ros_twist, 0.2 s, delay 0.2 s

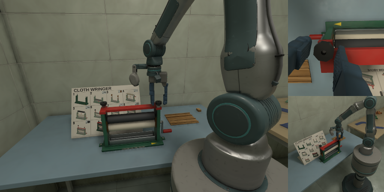R 323 225 237, 0 -1 -100, 9 100 0, 43. Base. Camera -294 220 481, 94 8 -33, 8 -100 -2

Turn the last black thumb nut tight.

twist: {linear: {x: -0.034, y: -0.026, z: -0.002}, angular: {x: -0.01, y: -0.01, z: 2.16}}
gripper: {position: 0.043}
cmd_vel: {linear: {x: 0.000, y: 0.000}, angular: {z: 0.00}}
